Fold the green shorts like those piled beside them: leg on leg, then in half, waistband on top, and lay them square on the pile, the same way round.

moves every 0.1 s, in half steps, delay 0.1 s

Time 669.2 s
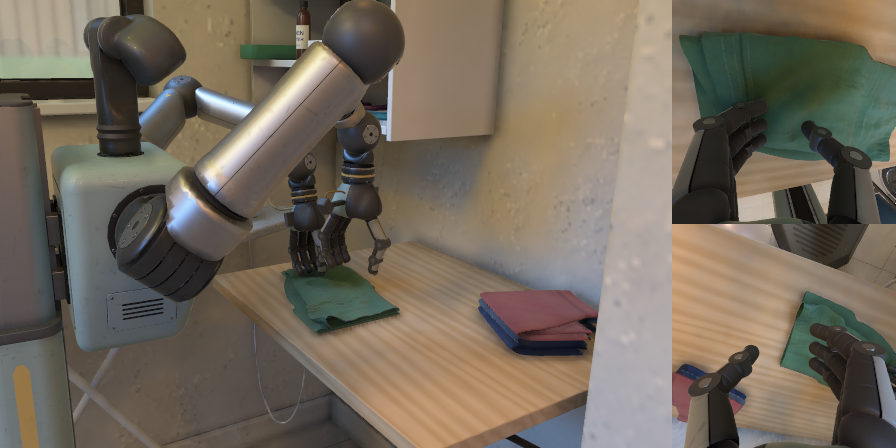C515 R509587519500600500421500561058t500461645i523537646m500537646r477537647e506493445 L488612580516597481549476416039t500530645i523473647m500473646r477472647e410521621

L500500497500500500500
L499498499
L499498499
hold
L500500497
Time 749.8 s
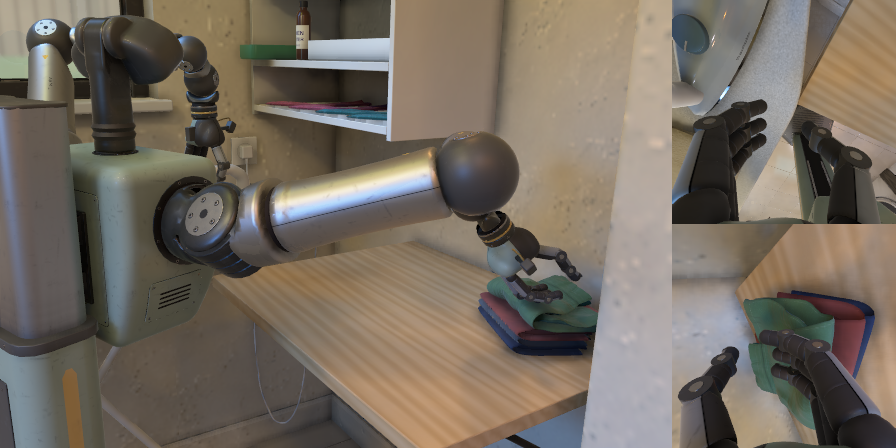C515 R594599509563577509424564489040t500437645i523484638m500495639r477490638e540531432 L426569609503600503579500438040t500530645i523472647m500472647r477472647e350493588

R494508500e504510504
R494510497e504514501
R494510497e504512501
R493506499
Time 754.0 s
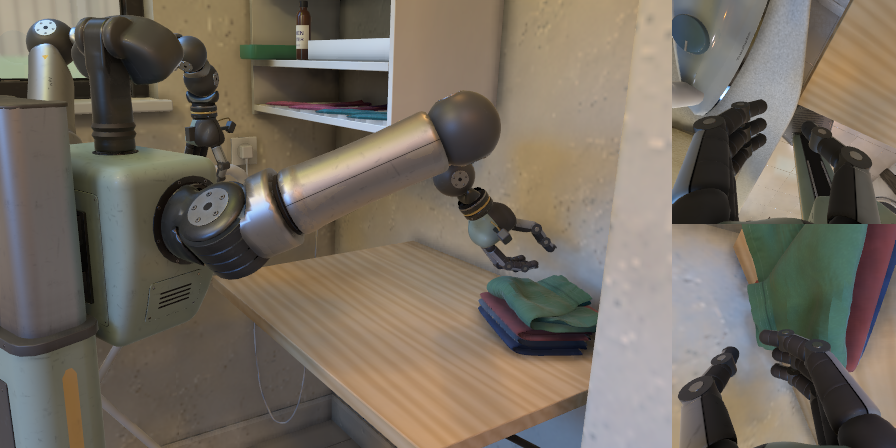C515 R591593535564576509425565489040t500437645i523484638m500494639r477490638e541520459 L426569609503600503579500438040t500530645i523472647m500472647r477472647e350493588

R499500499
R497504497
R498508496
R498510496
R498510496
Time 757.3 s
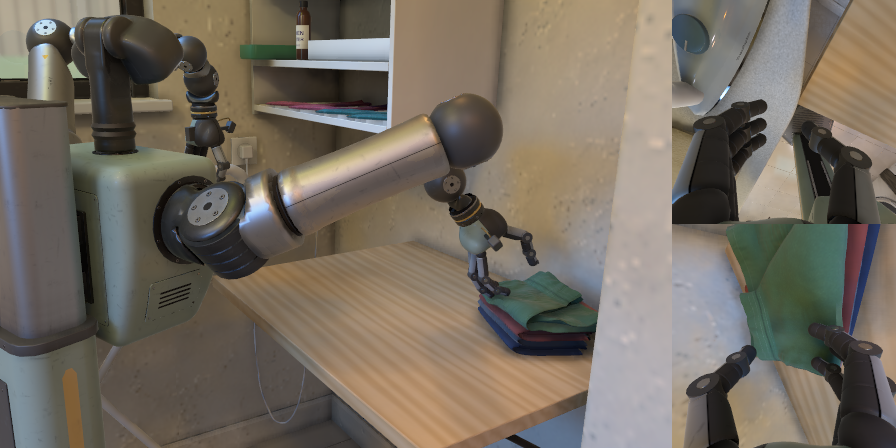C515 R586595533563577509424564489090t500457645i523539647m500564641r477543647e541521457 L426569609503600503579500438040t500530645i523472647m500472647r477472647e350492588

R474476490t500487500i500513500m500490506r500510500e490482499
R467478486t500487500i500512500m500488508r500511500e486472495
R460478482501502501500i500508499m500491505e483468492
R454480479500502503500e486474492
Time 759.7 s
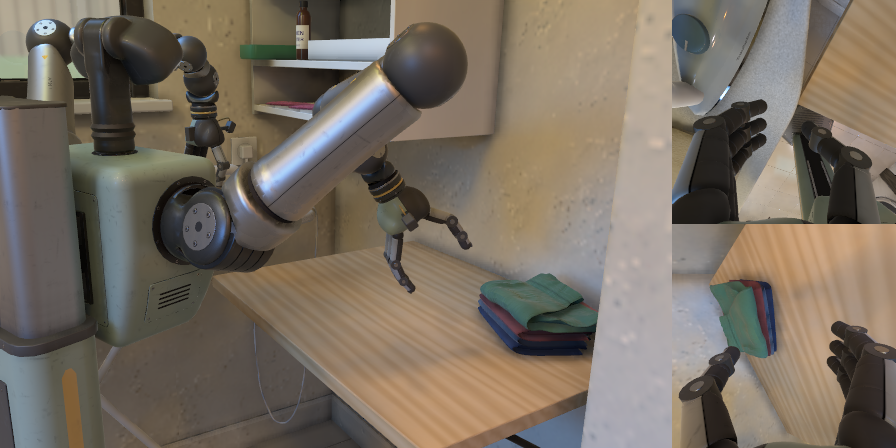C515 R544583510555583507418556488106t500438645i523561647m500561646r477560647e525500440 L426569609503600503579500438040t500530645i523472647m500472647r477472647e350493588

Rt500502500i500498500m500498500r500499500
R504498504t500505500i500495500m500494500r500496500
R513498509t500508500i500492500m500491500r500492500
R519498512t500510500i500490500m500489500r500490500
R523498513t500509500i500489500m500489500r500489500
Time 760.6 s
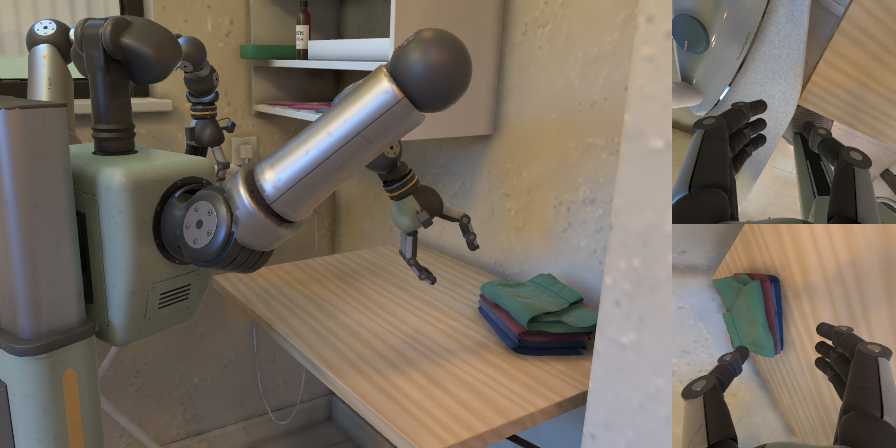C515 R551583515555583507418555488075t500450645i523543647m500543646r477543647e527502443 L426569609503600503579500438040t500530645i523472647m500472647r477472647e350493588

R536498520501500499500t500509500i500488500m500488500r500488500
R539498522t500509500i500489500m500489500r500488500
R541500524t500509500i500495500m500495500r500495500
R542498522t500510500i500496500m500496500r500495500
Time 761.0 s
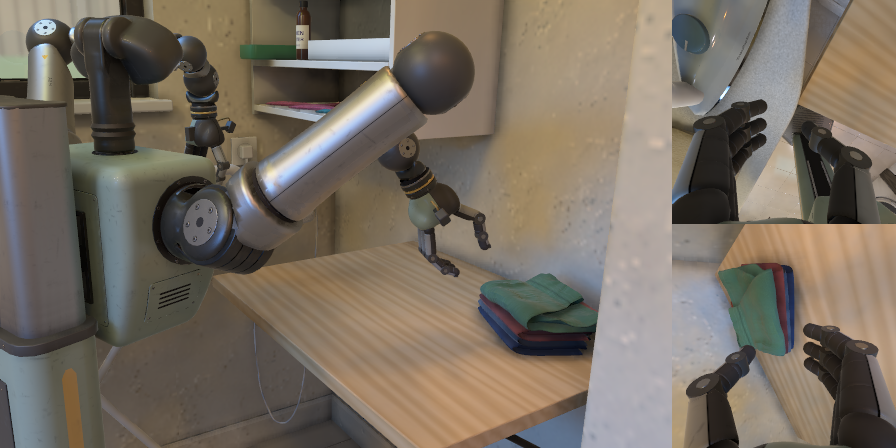C515 R559583520556583508418556488053t500458645i523529647m500529646r477529647e529502446 L426569609503600503579500438040t500530645i523472647m500472647r477472647e350493588

R542498522t500512500
R542498522t500503499r500497499
R545498522t500513496i500492498m500492498r500492498
R546498524501500499500t500503500i500499500m500499500r500499500e504502522
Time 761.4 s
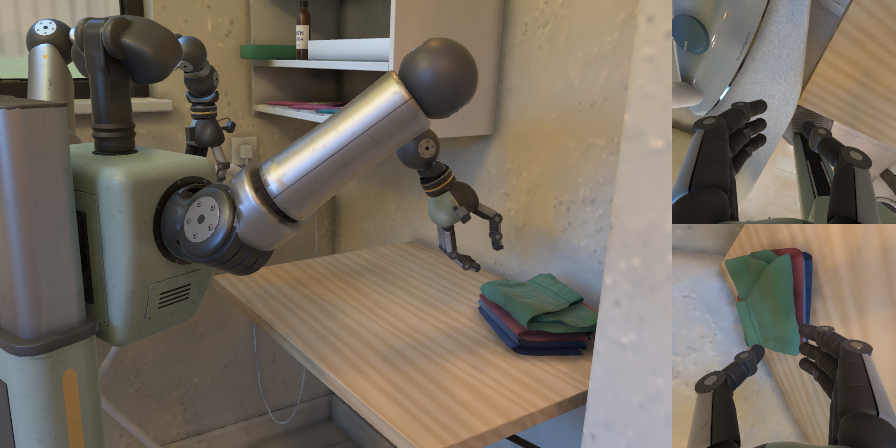C515 R569583525556583508418556488039t500468645i523525647m500525646r477525647e531504450 L426569609503600503579500438040t500530645i523472647m500472647r477472647e350493588

R546500524t500502500i500499500
R548502522t500510498i500496499m500496499r500497499e514516524
R548504522501498499500t500501500i500502500m500502500r500502500e521526522
R549506521t500500501m500502501e518524522
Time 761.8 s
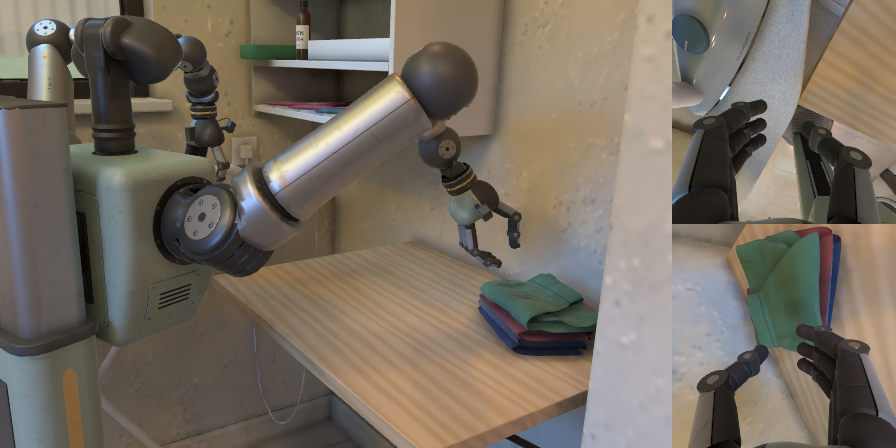C515 R579584531556583508418556489031t500474644i523522646m500522646r477522646e532506455 L426569609503600503579500438040t500530645i523472647m500472647r477472647e350493588

R546508518i500504501
R543508518e515522525
R539508517e517528523
R536510514e514524521
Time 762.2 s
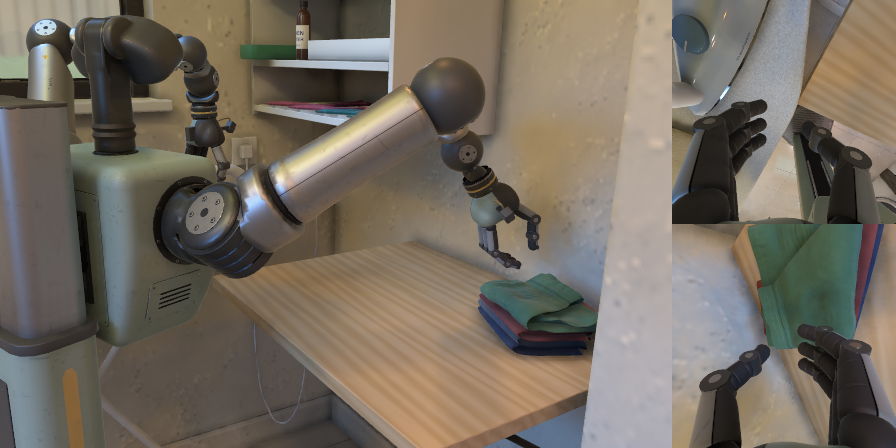C515 R590586535556583508418556488032t500474645i523524646m500524647r477524646e536510460 L426569609503600503579500438040t500530645i523472647m500472647r477472647e350493588

R532512510e513524518
R527510509e515526516
R523514505e512522514
R519514504e508516512
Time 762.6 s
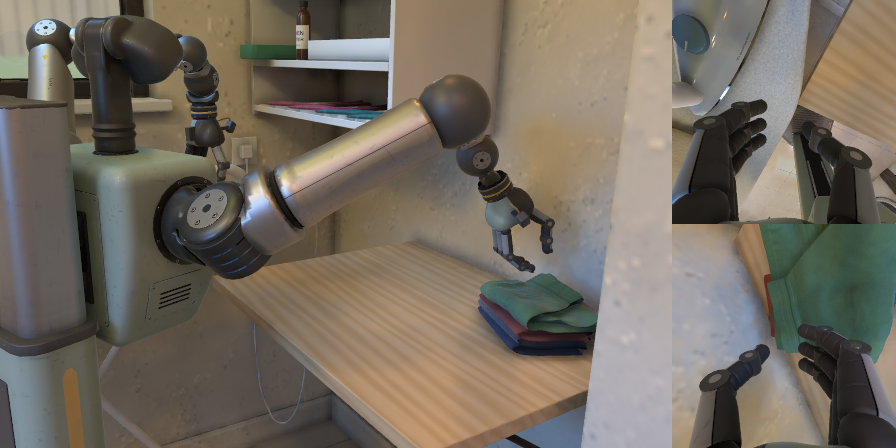C515 R598589538556583508418556488033t500474645i523524646m500524647r477524646e539516463 L426569609503600503579500438040t500530645i523472647m500472647r477472647e350493588

R513516504e507516510
R509516502e509518508
R504510498
hold
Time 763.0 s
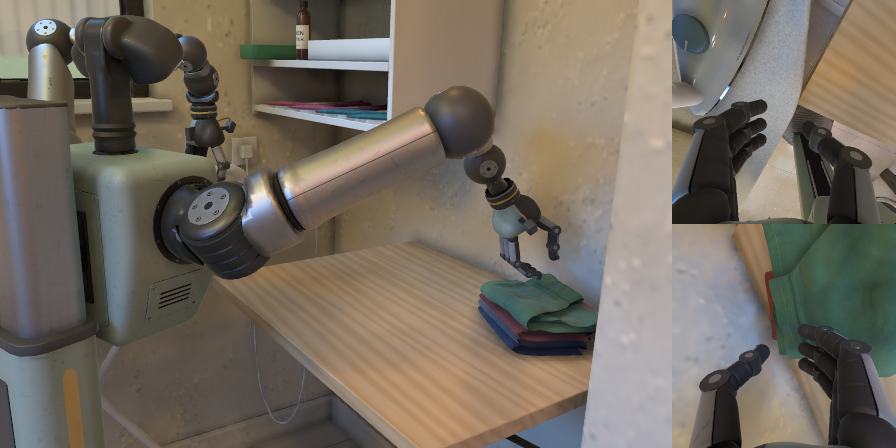C515 R601593539556582508418557488033t500474645i523524646m500524647r477524646e540519464 L426569609503600503579500438040t500530645i523472647m500472647r477472647e350492588

hold
R497496500
hold
hold
hold
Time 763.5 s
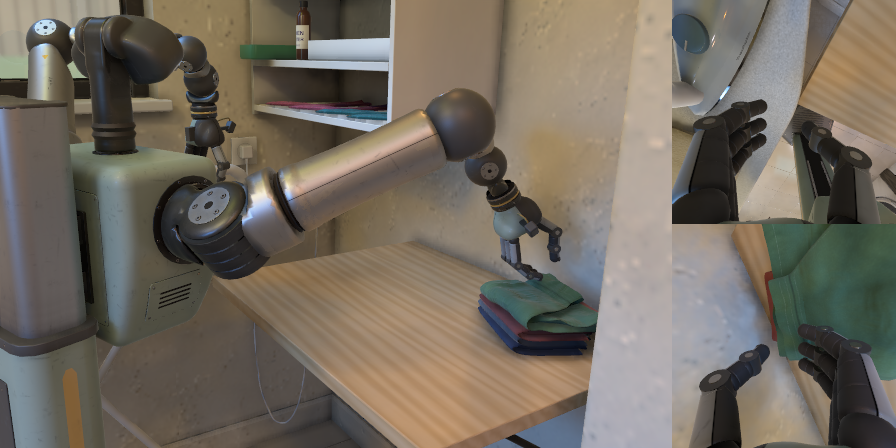C515 R602593539556582508418557488033t500474645i523524646m500524647r477524646e540520464 L426569609503600503579500438040t500530645i523472647m500472647r477472647e350492588

R497498500
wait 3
R499500499
R499502499
R499506499
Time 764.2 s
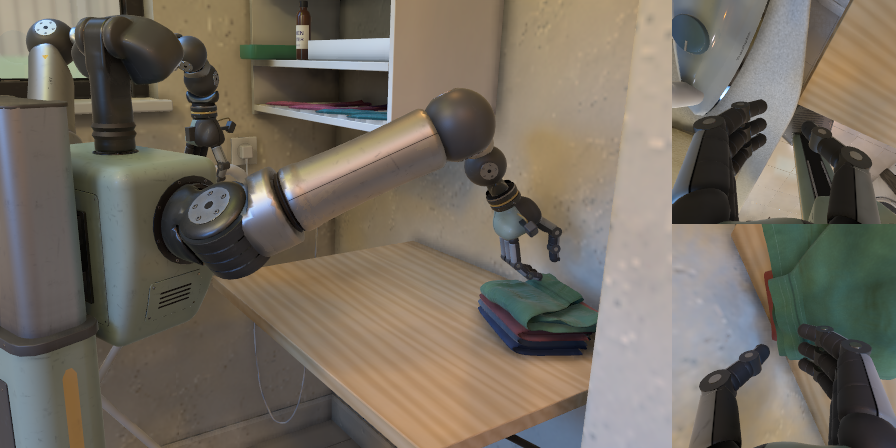C515 R601593539556582508418557488033t500474645i523524646m500524647r477524646e540520464 L426569609503600503579500438040t500530645i523472647m500472647r477472647e350492588

R499508499
R499510499
R499508499
R499508499
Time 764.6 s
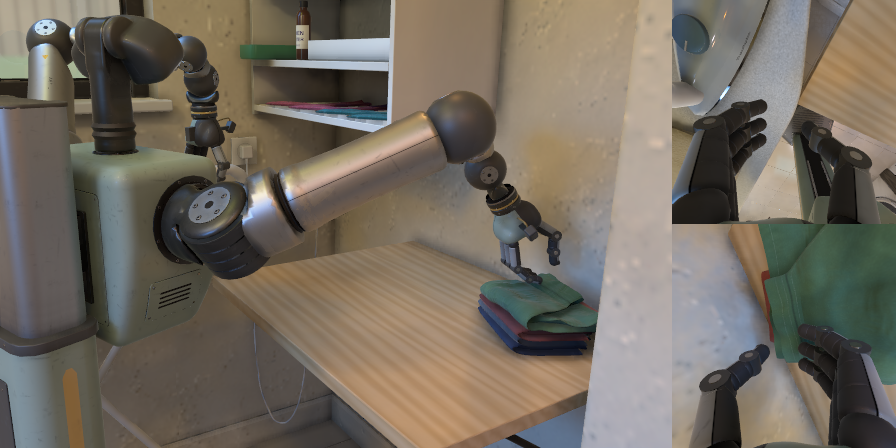C515 R602595539556582508418557488033t500474645i523524646m500524647r477524646e541521464 L426569609503600503579500438040t500530645i523472647m500472647r477472647e350492588

R499510499
R500510500e506516505
R501508499e507518507
R504508498500500497500e506514505
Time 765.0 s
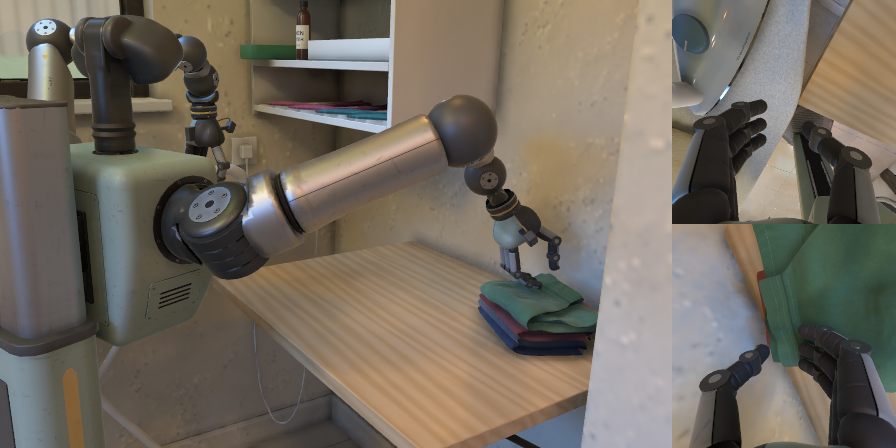C515 R602598539556582508418557488033t500474645i523524646m500524647r477524646e542522465 L426569609503600503579500438040t500530645i523472647m500472647r477472647e350493588

R504506501e505512507
R506504500500500500500
R508502500
R508500500
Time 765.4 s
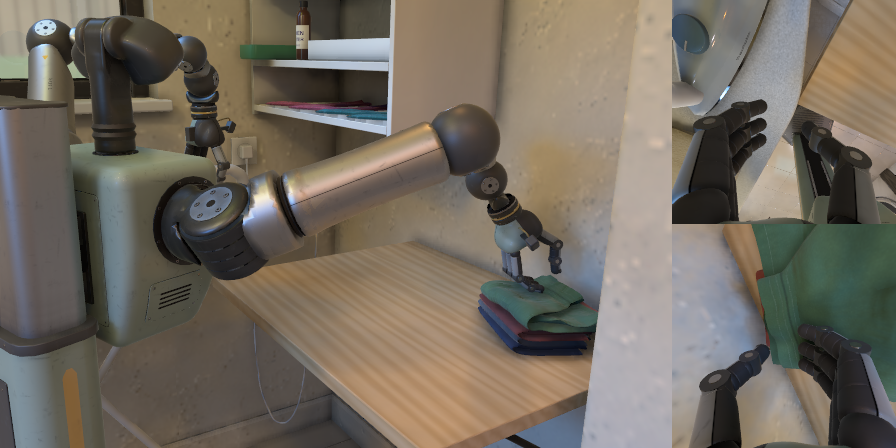C515 R603599539557582508419557488033t500474645i523524646m500524647r477524646e543525465 L426569609503600503579500438040t500530645i523472647m500472647r477472647e350493588

R508498500
R510498501
R510498501
R508498500
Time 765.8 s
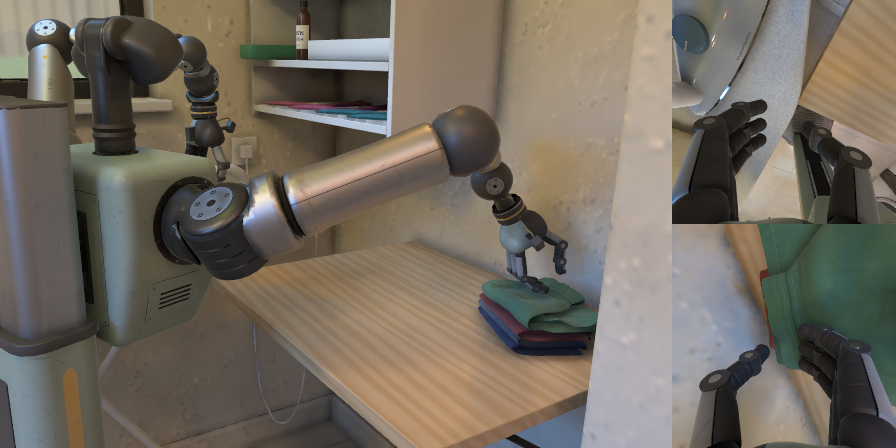C515 R606600540557582508419557488033t500474645i523524646m500524647r477524646e543525466 L426569609503600503579500438040t500530645i523472647m500472647r477472647e350493588

R508498500
R510498501
R508498500
R506498500
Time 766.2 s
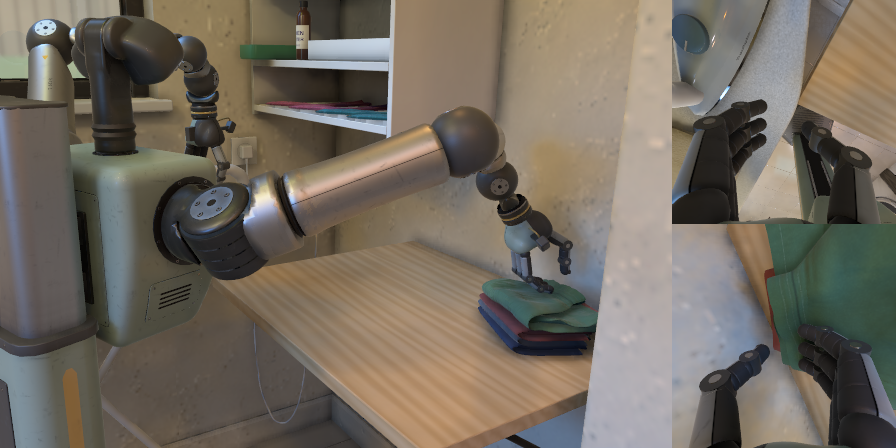C515 R608600540557582508419557488033t500474645i523525646m500524647r477524646e543526467 L426569609503600503579500438040t500530645i523472647m500472647r477472647e350493588

R504498498e503508506
Re504510504
R499498499
hold
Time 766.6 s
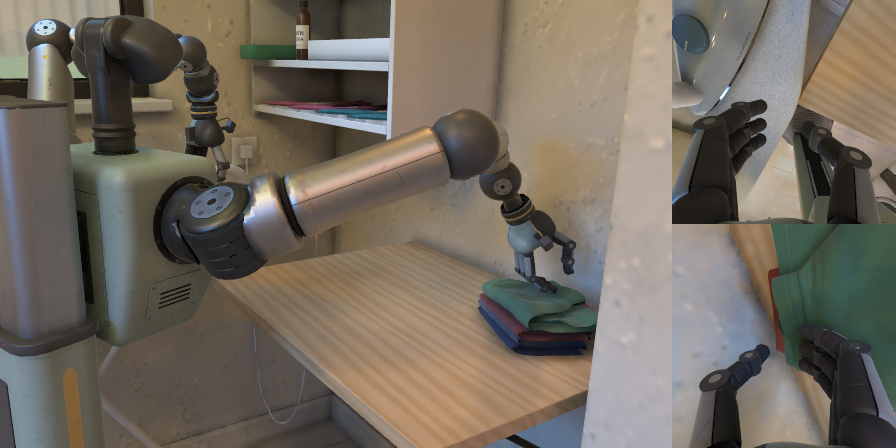C515 R609600540557582508419557488033t500474645i523524646m500524647r477524646e543527467 L426569609503600503579500438040t500530645i523472647m500472647r477472647e350492588

hold
R500496500
R503496500
R506498500
R506498500
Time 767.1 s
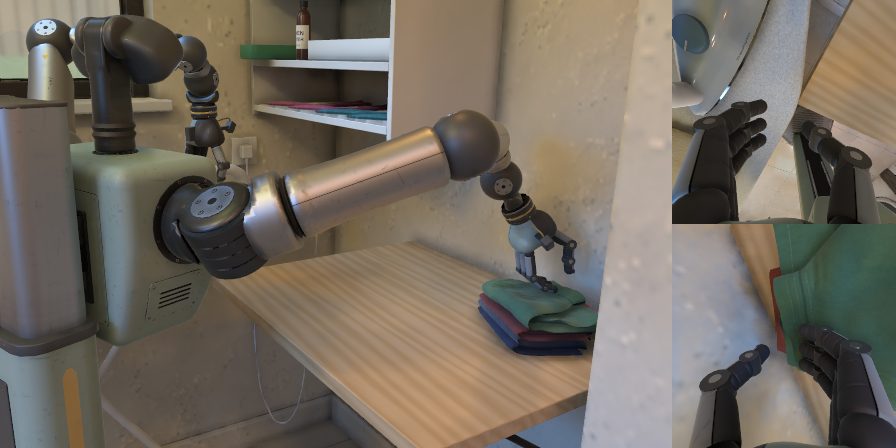C515 R610600540557582508419557488033t500474645i523524646m500524647r477524646e543527467 L426569609503600503579500438040t500530645i523472647m500472647r477472647e350492588

R506498500
R507498498
R507498498
R504498498
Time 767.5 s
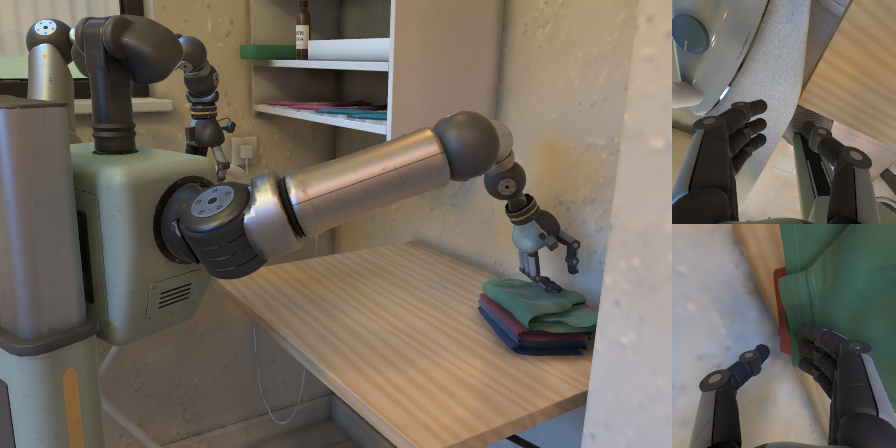C515 R612600540557582508419557488033t500474645i523524646m500524647r477524646e543527468 L426569609503600503579500438040t500530645i523472647m500472647r477472647e350492588

R501490499
R500482500501500499500
R497474500
R499468499
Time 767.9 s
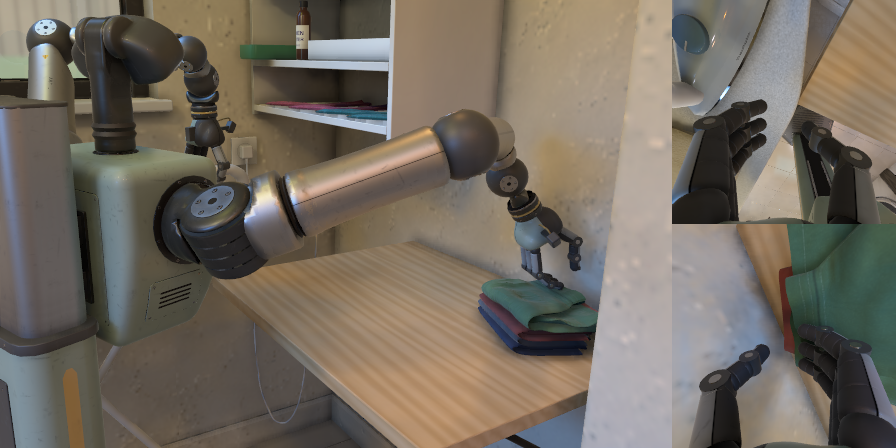C515 R613597540557582508419557489033t500474645i523524646m500524647r477524646e543527468 L426569609503600503579500438040t500530645i523472647m500472647r477472647e350492588

R496464499
R493464499
R490464499
R489466498
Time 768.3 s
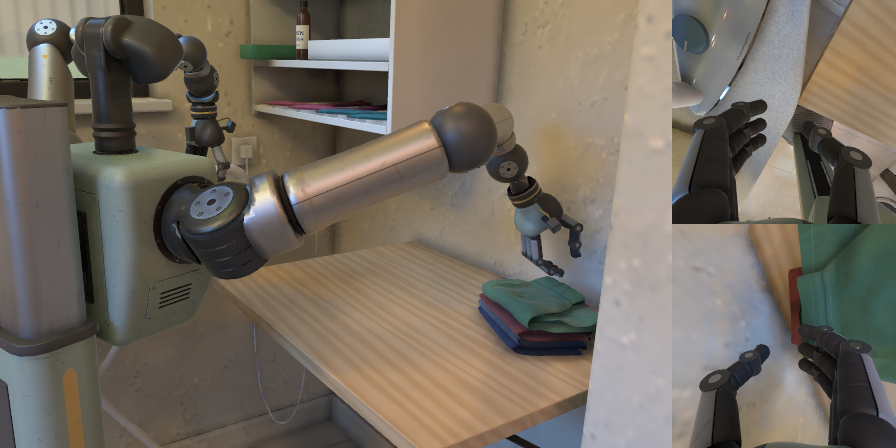C515 R612590540557582509419558489033t500474645i523524646m500524647r477524646e542524467 L426569609503600503579500438040t500530645i523472647m500472647r477472647e350492588

R487470496
R489476498
R491486498
hold
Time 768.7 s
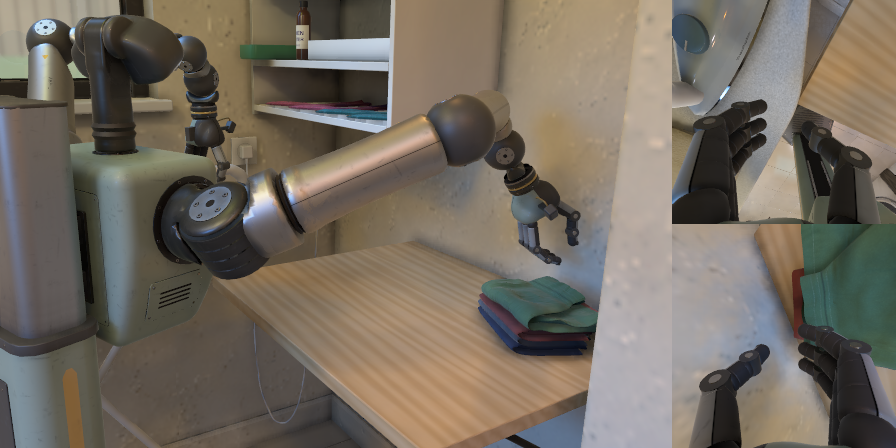C515 R610585540557582508419558489033t500474645i523524646m500524647r477524646e541522466 L426569609503600503579500438040t500530645i523472647m500472647r477472647e350492588

hold
R488494495t500499500i500501500m500501500r500501500
R476492491t500496500i500504500m500504500r500505500
R466488487t500492500i500508500m500508500r500508500
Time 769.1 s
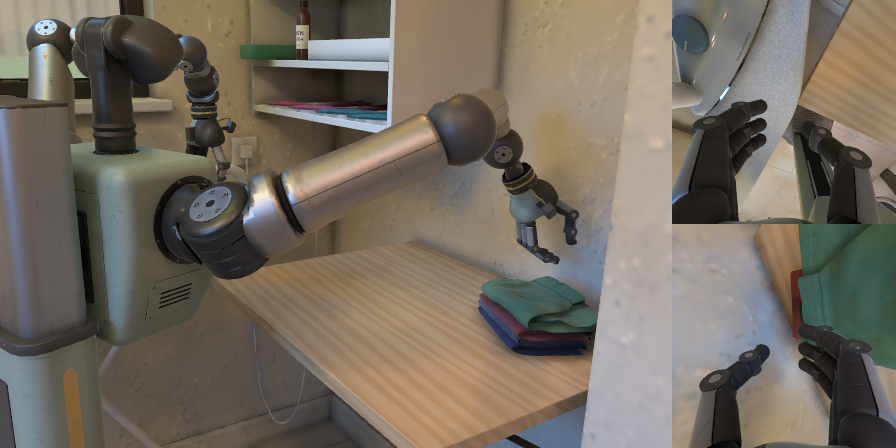C515 R608584539557582508419558489034t500474645i523525647m500525647r477525646e541521466 L426569609503600503579500438040t500530645i523472647m500472647r477472647e350492588

R460488485t500490500i500510500m500510500r500510500e495488485
R457488482t500488500i500511500m500511500r500511500
R454486482t500488500i500512500m500512500r500512500
R450486481t500487500i500512500m500512500r500512500e489478485
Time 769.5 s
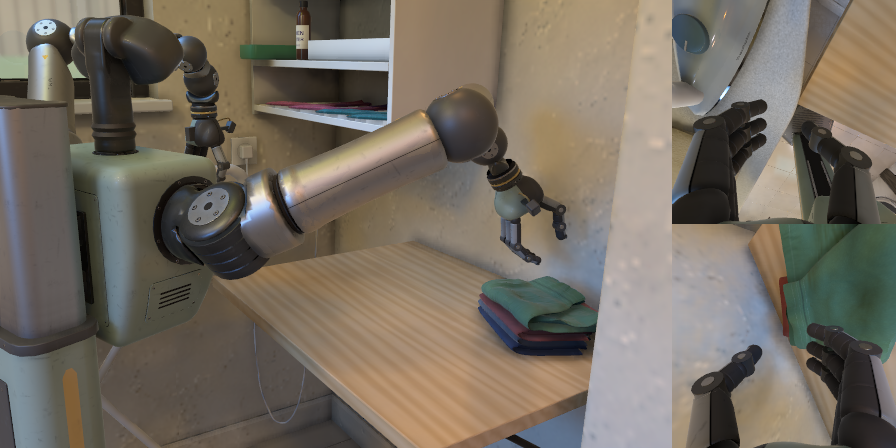C515 R600582536557582509419558489055t500463645i523536647m500536647r477536646e540519461 L426569609503600503579500438040t500530645i523472647m500472647r477472647e350493588

R447488478497500500500t500487500i500512500m500512500r500512500e487474482
R442486477t500487500i500512500m500512500r500512500e487478482
R441488475t500487500i500512500m500512500r500512500e485474481
R440490474t500487500i500512500m500512500r500512500e485476481
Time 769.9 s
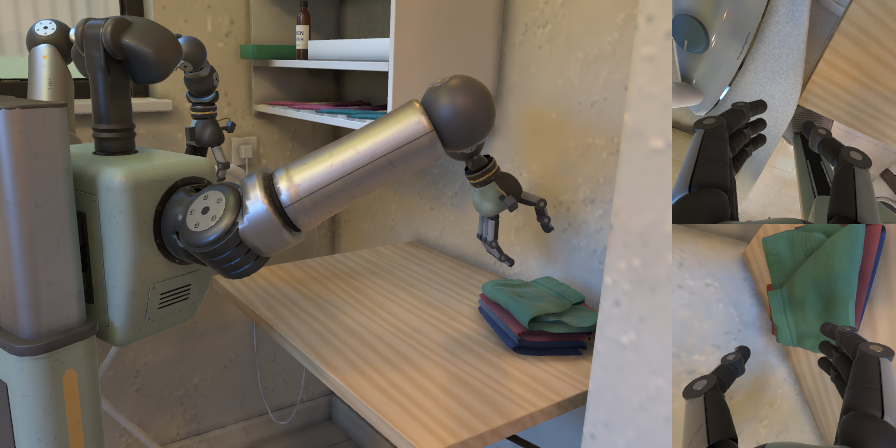C515 R588579532557581508419558488084t500449645i523551647m500551647r477551647e538515455 L426569609503600503579500438040t500530645i523472647m500472647r477472647e350493588

R440492474t500487500i500511500m500511500r500511500e485478481
R440494474t500488500i500511500m500511500r500511500e481476482
R440496474t500490500i500511500m500511499r500511500e480472484
R438498473500500503500t500490500i500509500m500510499r500508500e481476485
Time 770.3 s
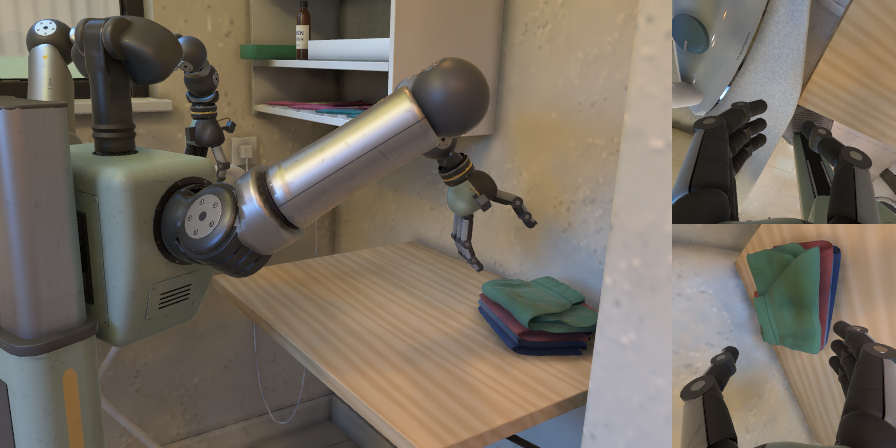C515 R575578526557581508419558488113t500434646i523565647m500565647r477565647e534510450 L426569609503600503579500438040t500530645i523472647m500472647r477472647e350493588

R438498473499502504500t500494500i500507500m500507499r500507500e481476485
R440498474t500494499e480474487
R440498474499500504500e480476487
R442498474499500504500e481480485
